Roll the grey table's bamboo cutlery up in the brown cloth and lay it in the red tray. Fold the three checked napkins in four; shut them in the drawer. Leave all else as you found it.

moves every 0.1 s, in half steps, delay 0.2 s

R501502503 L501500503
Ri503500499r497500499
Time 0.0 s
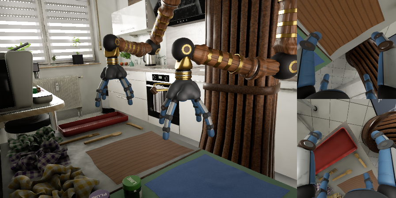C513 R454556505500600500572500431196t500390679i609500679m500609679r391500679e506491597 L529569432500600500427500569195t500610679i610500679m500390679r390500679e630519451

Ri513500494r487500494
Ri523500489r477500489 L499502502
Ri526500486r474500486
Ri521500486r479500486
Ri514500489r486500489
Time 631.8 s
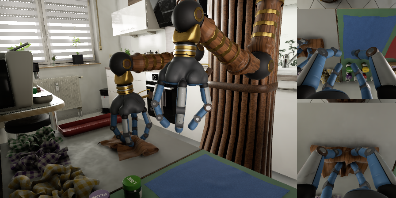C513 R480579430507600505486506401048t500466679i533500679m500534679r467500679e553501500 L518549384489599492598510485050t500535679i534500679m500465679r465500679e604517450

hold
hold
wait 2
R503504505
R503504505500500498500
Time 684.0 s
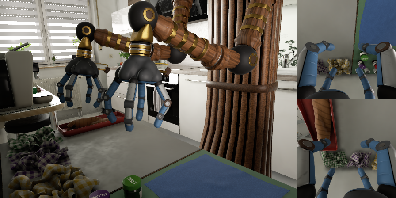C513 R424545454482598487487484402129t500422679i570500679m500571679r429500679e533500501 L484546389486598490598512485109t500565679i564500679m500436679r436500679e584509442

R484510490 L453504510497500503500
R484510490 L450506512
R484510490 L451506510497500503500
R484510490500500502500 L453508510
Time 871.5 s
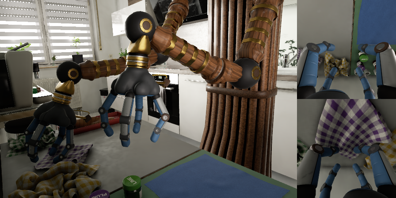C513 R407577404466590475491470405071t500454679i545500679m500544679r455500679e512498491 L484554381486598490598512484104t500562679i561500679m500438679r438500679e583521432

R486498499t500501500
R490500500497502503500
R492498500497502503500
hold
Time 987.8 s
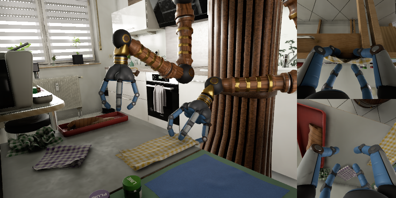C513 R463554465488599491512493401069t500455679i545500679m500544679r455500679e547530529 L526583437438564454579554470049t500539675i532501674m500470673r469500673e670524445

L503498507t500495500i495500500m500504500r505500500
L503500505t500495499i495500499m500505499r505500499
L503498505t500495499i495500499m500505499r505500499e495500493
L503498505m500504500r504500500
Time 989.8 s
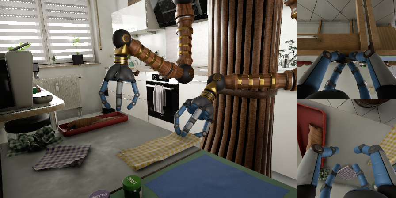C513 R463554465488599491512493401069t500455679i545500679m500544679r455500679e547530529 L529581439439564454579554470021t500524677i518500675m500483675r482500675e672523444

L503502507t500499500r501500500
Li499500500m500501500
L503502505t500499500
L503502505
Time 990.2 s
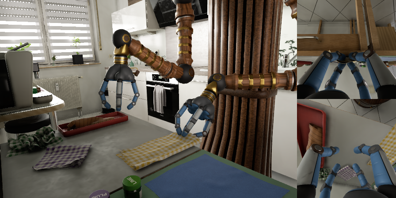C513 R463554465488599491512493401069t500455679i545500679m500544679r455500679e547530529 L530581440439564454579554470019t500523676i517500675m500484675r484500675e673523444

L503502505t500499500i499500500m500501500r501500500
L503502505
Lt500499500m500501500
Li499500500m500501500r501500500
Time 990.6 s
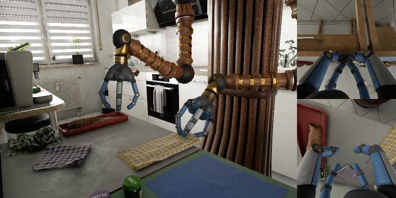C513 R463554465488599491512493401069t500455679i545500679m500544679r455500679e547530529 L531581440439564454579554470017t500522676i516500675m500485675r485500675e673522444

Lt500499500
Li499500500m500501500r501500500
Lt500499500i499500500r501500500
Lm500502500r501500500
Lt500499500i498500500r501500500
Lr501500500
Lt500499500m500502499r501500500
Lt500499500r502500500
Lt500499500i498499499
L500496502500500498500t500499500
L498490500t500499500m501503499
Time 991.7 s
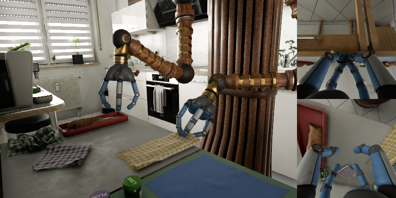C513 R463554465488599491512493401069t500455679i545500679m500544679r455500679e547530529 L531581440439564454579554470013t500519677i514501676m499487676r487500675e673522444

L494482499503500497500i497499499
L491478496505500495500t500499500r502500500
L489474494506500493500
L488472491506500491500t500499500m501503499r502500499
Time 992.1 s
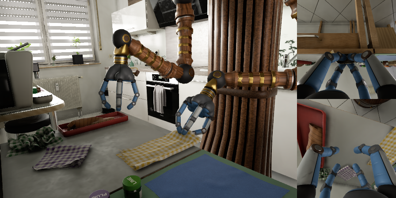C513 R464554465488599491512493401069t500455679i545500679m500544679r455500679e547530529 L529577439440567456580553472011t500518677i514501676m499487676r487500676e672523444

L486470491506500491500i496499499m501504499e472512498
L484470490506500491500t500498500r502499499
L484472488506500489500m501504498
L483472486508498490500t500498499i496499498r503499499
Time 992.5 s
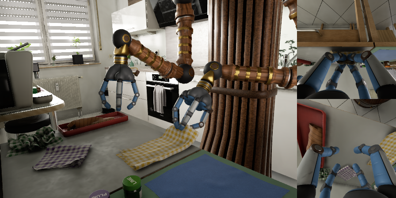C513 R463554465488599491512493401069t500455679i545500679m500544679r455500679e547530529 L527572437444572459583549473010t500517677i514501677m499487677r488501676e669524444

L481474486509498488500i495499498m501505498r504500499
L478474487509500488500
L478476487509500488500
L479478485509500488500
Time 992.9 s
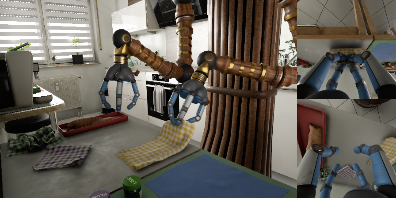C513 R463554465488599491512493401069t500455679i545500679m500544679r455500679e547530529 L522565433452580465588542477009t500517677i513501677m499487677r488500677e658529448

L477480485507500487500t500498499
L475482484507500485500
L473482482509498486500
L471484482509498486500t500497499i493499496m501507496r505500497
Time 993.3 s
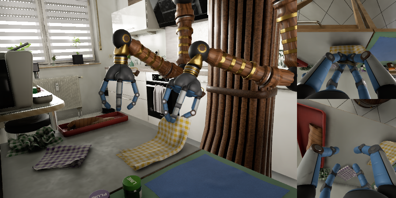C513 R464554465488599491512493401069t500455679i545500679m500544679r455500679e547530529 L517560429461587471592535480009t500517677i513501677m499488677r488500677e644533454

L471490482509500486500t500498499i495499497m501505497r504500498
L471494482509500486500t500497498i493499496m501507496r505500497
L471496482509500486500t500497499i494498497m501506497
L471498482511500486500t500496498i493498496m501508496r506500496
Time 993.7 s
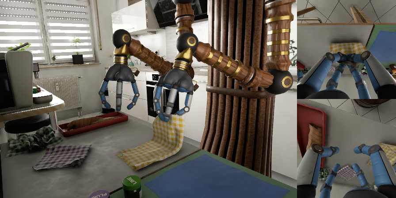C513 R463554465488599491512493401069t500455679i545500679m500544679r455500679e547530529 L512558425469592477595527482009t500517677i513502677m499488677r488500677e630535459

L472498480511500486500t500495498i491498495m501509495r508500496
L471498482509500486500t500498499i495498497m501505497r504500498
L471502482507498485500t500497498i494498496m501507496r506500497
L471506482509498488500t500496498i492498496m501509496r508500496
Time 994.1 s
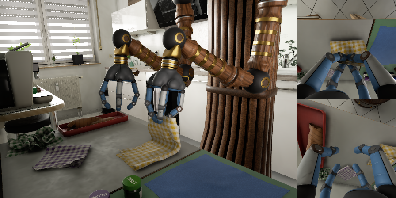C513 R463554465488599491512493401069t500455679i545500679m500544679r455500679e547530530 L505558420481597486597517484008t500516677i513502677m499488677r488500677e607534466

L473510482509500488500t500497499i493498497m501507497r506500497
L473514482507500487500t500498499i495498498m502505498r503500498e420476510
L473518482506500489500t500497499i494498497m502506497r505500498
L474520486508500490500
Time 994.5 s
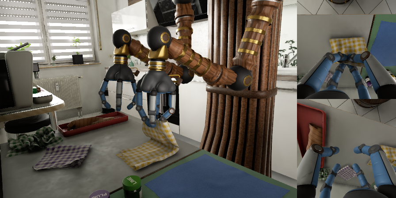C513 R463554465488599491512493401069t500455679i545500679m500544679r455500679e547530530 L499560415491599493599508485008t500516677i513502677m498488677r489500677e590530468

L478520487506500489500i495498497m502505497r504500498
L480522488506500491500t500496498i492498496m502507496r506500496
L480524488504500491500t500494497i491498495m502509495r508500495
L482526488504500493500t500493497i489498494m501511494r510500495
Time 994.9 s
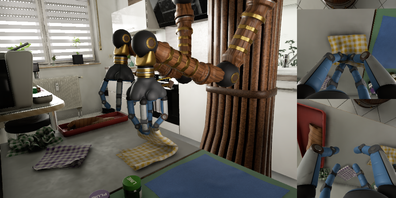C513 R463554465488599491512493401069t500455679i545500679m500544679r455500679e547530530 L494564412499600499599501485008t500516677i513502677m499488677r489500677e581526468

L486524491506500493500t500493496i487498493m502513493r511500494
L489524494505500495500t500492495i485498491m502515491r513501492
L491518496503498497500t500491495m502516491r514501491
L494512499500500498500t500494497i490498494m502510494r509500495
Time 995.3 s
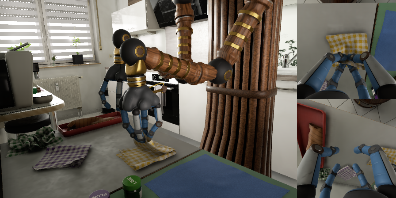C513 R463554465488599491512493401069t500455679i545500679m500544679r455500679e548530530 L490570409505600504599495485007t500515677i512502677m498489677r489500677e573522466

L498506500t500495498i492498496m502509496r507500497
L502502502500500500500t500497499i494498497m502506497r505500498
L502500502
Li493498497
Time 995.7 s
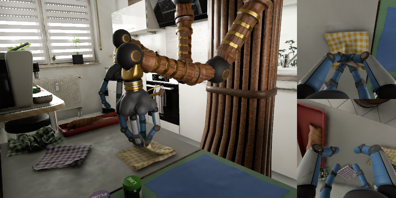C513 R464554465488599491512493401069t500455679i545500679m500544679r455500679e548530530 L489572409507600505599494485008t500516678i513502678m499488678r489500677e570521465

Lt500496498
hold
L498502502500500498500
L491506496501500496500m502507496
L486510491501498494500
L484510490503498495500
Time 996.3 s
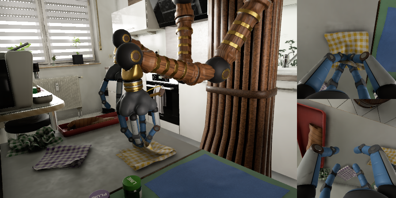C513 R464554465488599491512493401069t500455679i545500679m500544679r455500679e547530530 L489572408507600506599494485008t500516678i512502678m498488678r489499677e570520464

L487510493503500497500
L489512496
L489514494500500498500
L489516494500500498500
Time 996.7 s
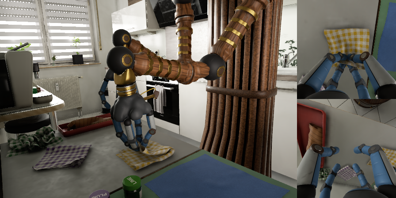C513 R463554465488599491512493401069t500455679i545500679m500544679r455500679e548530530 L486574406511599508598490485008t500516678i512502678m498488678r489499677e564517462

L491512496500500498500t500497498i494498497m502506497
L496504499t500499499i499498498m502501498r500501499
Lt500504501i506498501m502493501r492501501
L500496502t500505501i508498501m501491501r490500501
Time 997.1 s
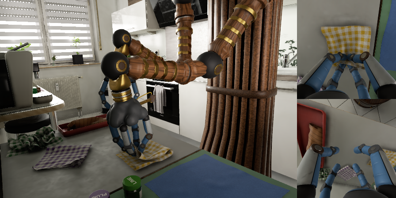C513 R463554465488599491512493401069t500455679i545500679m500544679r455500679e548530530 L483578404513599509598488485008t500516678i512502678m498488678r489499677e561514460

L500496502t500505501i509499501m501491501r491500502
L500496500t500505500i507500500m500493500r493500501
L500498500t500504500i505500500m500495500r495500500
L498498502t500505500i505500500m500495500r495500500
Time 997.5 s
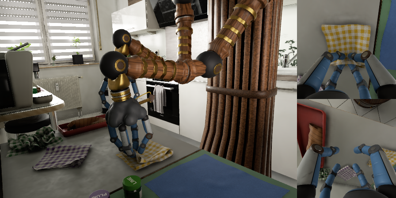C513 R464554465488599491512493401069t500455679i545500679m500544679r455500679e548530530 L483577404513599509598488485021t500521679i519500679m500480679r480500678e560514460

L498496502t500504500i505500500m500495500r495500500
L500496502t500505500i505500500m500495500r495500500
L500498502t500504500i505500500m500495500r495500500
L500498502t500505500i505500500m500495500r495500500
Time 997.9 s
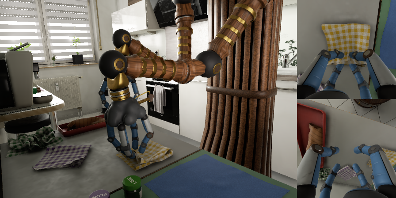C513 R463554465488599491512493401069t500455679i545500679m500544679r455500679e548530530 L482576403513599509598488485032t500526679i526500678m500474678r474500679e559513459

L500496502t500505500i505500500m500495500r495500500
L500496502t500504500i505500500m500495500r495500500
L500498502t500505500i505500500m500495500r495500500
L500498502i505500500m500496500r495500500
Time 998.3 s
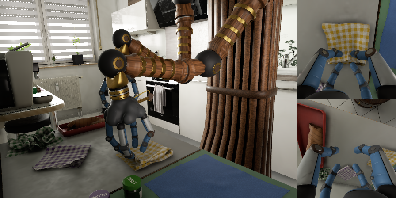C513 R463554465488599491512493401069t500455679i545500679m500544679r455500679e548530530 L482576403513599509598488485044t500532679i532500678m500468678r469500678e559513459

hold
hold
L502500502
hold
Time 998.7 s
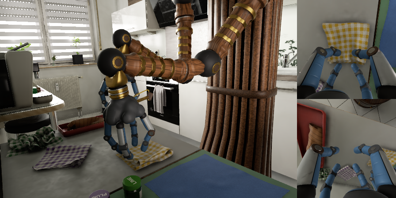C513 R463554465488599491512493401069t500455679i545500679m500544679r455500679e548530530 L481575403513599509598488485054t500537679i538500678m500463678r462500678e559513459

hold
L496498499
L493496496500500502500
L487494493
L486490491499500504500
L488480491496500507500
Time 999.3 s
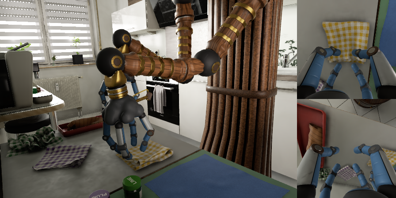C513 R463554465488599491512493401069t500455679i545500679m500544679r455500679e548530530 L480575402513599509598489485054t500537679i538500678m500463678r462500678e558512458

L491474492494500509500t500504500i503500500m500496500r497500500e488490498
L495470497492500509500t500509500i509500500m500491500r491500500
L498468502492500509500t500512500i511500500m500488500r489500500
L503470505492500509500
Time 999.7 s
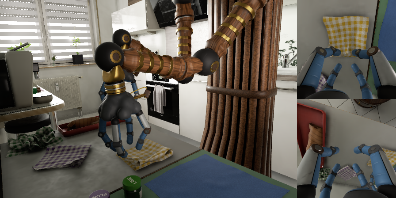C513 R463554465488599491512493401069t500455679i545500679m500544679r455500679e548530530 L477571399508599507599493485056t500538679i538500678m500462678r462500678e557511459

L509474508492500509500
L516478514494500507500
L517482514497500505500
L516488514497500505500
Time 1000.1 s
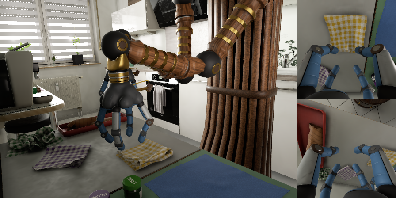C513 R463554465489599491512493401069t500455679i545500679m500544679r455500679e548530530 L477564400501600501599499485079t500550679i549500678m500451678r451500678e560514462

L512492511
L509498508
L503500505
hold
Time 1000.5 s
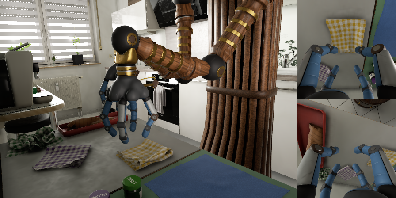C513 R464554465488599491512493401069t500455679i545500679m500544679r455500679e548530530 L481561402497600498599503485080t500550679i549500678m500450678r451500678e565518464

hold
R496502501500502500500t500502500i498500500m500498500r502500500 L503502505t500502500i503500500m500498500r497500500
R486502499t500504500i495500500m500496500r504500500 L507502508
R476502497498504500500t500504500 L510504510
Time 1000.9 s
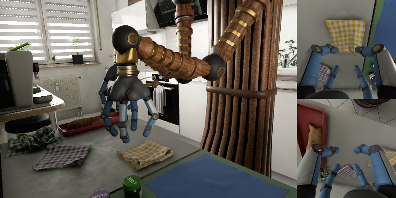C513 R463554465488599491512493401069t500455679i545500679m500544679r455500679e548530530 L481560402497600498599503485080t500550679i549500678m500450678r451500678e565518464

R468500497498506500500t500502499i496500499m500496499r504500499 L514506513
R462500494498506502500t500501500i499500500m500499500r501500500 L515510515
R458502493498506502500t500503500i496500499m500496499r504500499 L517512516
R457502493498506502500t500507498i490500497m500490497r510500497 L517510514
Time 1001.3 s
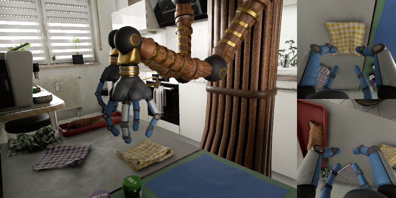C513 R458554464489599491509492401061t500459678i540500679m500540678r459500678e546528525 L483561404497600498599503485084t500552679i552500678m500448678r448500679e568519465

R455502492498506502500t500500501i501500501m500501501r500500501 L516512514500500498500
R455502492498506502500t500497501 L515514515
R455500492497508503500i506500502 L513514515
R457502493497508503500e475472454 L514514513
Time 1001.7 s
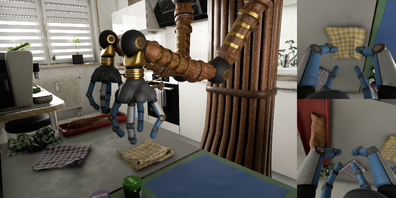C513 R448554461488599490504491401051t500464677i534500677m500534677r465500677e542525517 L486564406498600498599502485084t500552679i552500678m500448678r448500679e572522466

R457502493498506502500 L514514511500500498500
R457500493498506502500 L512516511
R455500492498506502500 L512518511
R457502493498508502500 L512518511
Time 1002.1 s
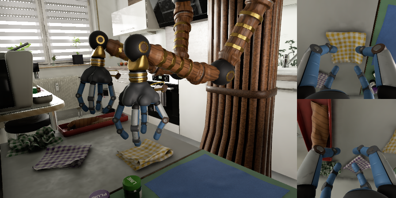C513 R437555459487599490499489401061t500460679i540500679m500540679r461500679e535519508 L489567409498600499599501485084t500552679i552500678m500448678r448500679e577524467

R457502493497508503500 L512518511500500498500
R457502493497506503500 L510520510
R455500492498506502500 L509522508
R455500492498506502500 L505522505
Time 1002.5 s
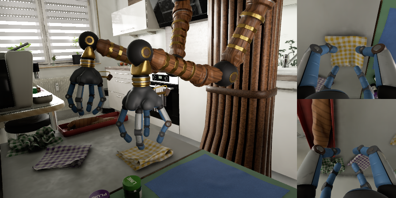C513 R428555456486598489494488401061t500460679i540500679m500540679r461500679e531516504 L492571410499600499599501485084t500552679i552500678m500448678r448500679e579525467

R457500491498506502500e464466468 L502522502502500498500
R460502494498506502500e465466470 L502518502
R466502495498506502500 L502516502
R476500497498504502500 L501514504
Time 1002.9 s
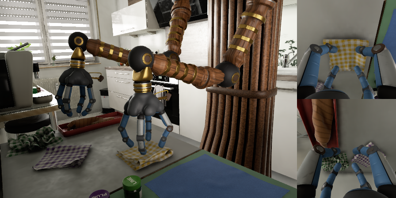C513 R417555454485598488490487401061t500460679i540500679m500540679r461500679e524511499 L493576411500600500599500485084t500552679i552500678m500448678r448500679e581526467

R484498499 L501508504
R493500503500502502500
L500502502
R502502502
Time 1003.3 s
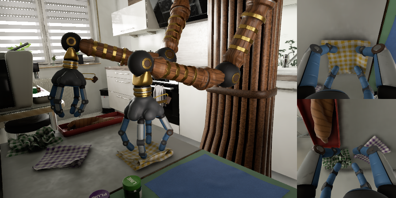C513 R411555452484598488487486402061t500460679i540500679m500540679r461500679e520507497 L493578411500600500599500485084t500552679i552500678m500448678r448500679e581526466

hold
L502500502
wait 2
L502504502
hold
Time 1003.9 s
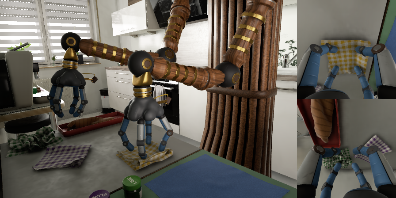C513 R411555452483598488486486402061t500460679i540500679m500540679r461500679e520507497 L493579411500600500599500485084t500552679i552500678m500448678r448500679e581526466

L502506502
L501506504
L501504504
L502504502
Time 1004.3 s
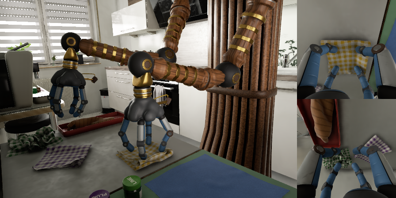C513 R411555452483598488486486402061t500460679i540500679m500540679r461500679e520507497 L493580411500600500599500485084t500552679i552500678m500448678r448500679e582526466

L502506502
hold
L501504504
L498504502
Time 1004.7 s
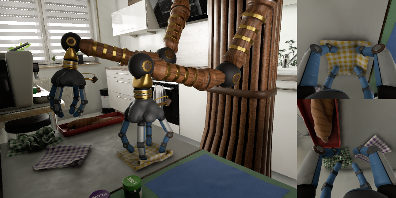C513 R411555452483598488486486402061t500460679i540500679m500540679r461500679e520507497 L493580411500600500599500485084t500552679i552500678m500448678r448500679e582526466

L495504497
L490502492
L484502488498500502500i499500501m500499501r500500501
L479504485
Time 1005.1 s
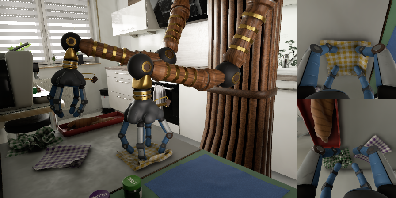C513 R411555452483598488486486402061t500460679i540500679m500540679r461500679e520507497 L492581411500600500599500485083t500552679i552500678m500449678r448500678e581526466

L475504482
L474504478
L474502478r499499500
L474502478i499498500
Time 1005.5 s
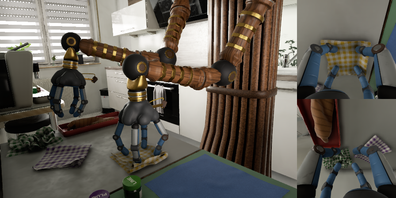C513 R411555452483598488486486402061t500460679i540500679m500540679r461500679e520507497 L486581406500600500599500485083t500552679i552501679m501449679r449501679e574523464

L474502480m499499500
L474504480
L474502480498500502500
L474502478
